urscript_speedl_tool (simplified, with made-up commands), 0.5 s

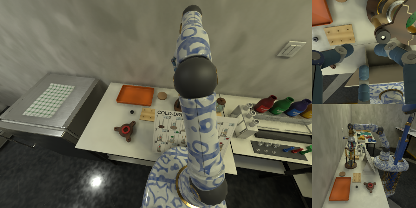R 130 409 528, -2 100 0, 69 1 -73, 38, tips 0 -27 147, 23 13 146, -23 13 147. Base. Head 8 53. Camera 773, 0 80 60, 100 0 0

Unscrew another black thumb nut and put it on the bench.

speedl(in_tool([0.057, 0.042, 0.038, 0.01, 0.00, 0.54]), a=5)
rq_move(187)
set_thumb([0.000, 0.000, 0.000])
set_index([0.000, 0.000, 0.000])
set_middle([0.000, 0.000, 0.000])
set_base([0.000, 0.000, 0.000])
set_head([0.00, 0.00])
